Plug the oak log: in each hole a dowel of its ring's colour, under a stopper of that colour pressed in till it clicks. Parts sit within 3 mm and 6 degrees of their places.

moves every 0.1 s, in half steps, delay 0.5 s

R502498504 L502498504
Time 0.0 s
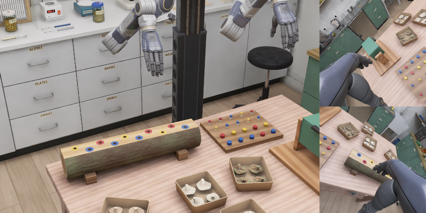C530 R495694662500600500525500403096t515488623i521606624m504606625r487607622l472604602e447694729 L616669671500600500475500597096t515512623i521394624m504394625r487393622l472396602e579678728

hold
Ri501500500r500489501l500498501
Ri502500500m501500500r500458494l502476507
Rm502500500r502437467l506446496
R502498501m502500500r503452448l507440467
Ri501500500l505464455
Rl501491466
Rl500501485
Rr500500498l500501496
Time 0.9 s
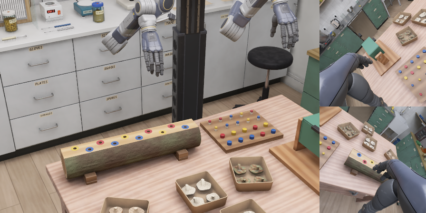C530 R495694662500600500525500403096t515488623i523605624m505606625r488560612l475574609e447694729 L616669671500600500475500597096t515512623i521394624m504394625r487393622l472396602e579678728

Rr500500496l500501498 B502496504
Rr500500498 B508486515
Rr500500498 L500500500 B516473528
B523461539
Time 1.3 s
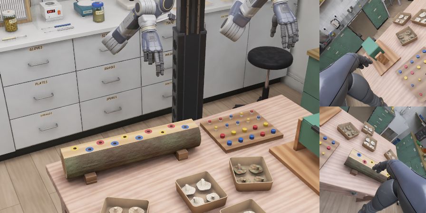C530 R495694662500600500525500403096t515488623i524605624m506606625r490540570l479538562e447694729 L616669671500600500475500597096t515512623i521394624m504394625r487393622l472396602e579678728

B527454546
Rr500500499 B528453548
B526456545
B522463539
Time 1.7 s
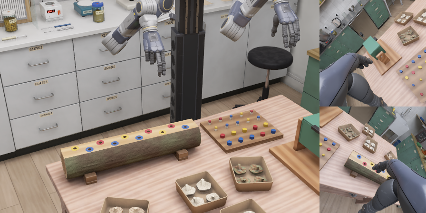C530 R497693657500600500529500404096t515488623i524605624m506606625r490540567l478539560e446694720 L618669671500600500471500596096t515512623i521394624m504394625r487393622l472396602e577678724

B516474528
B508487514
hold
hold
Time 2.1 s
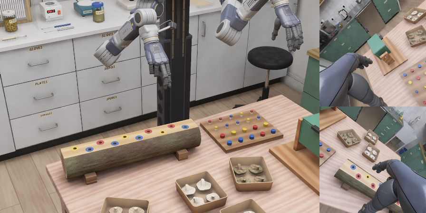C530 R501694631500600501542501409096t515488623i524605624m506606625r490540566l478539560e443694689 L618669662500600501458499591096t515512623i521394624m504394625r488393622l472396602e572678712

hold
hold
R497504495
hold
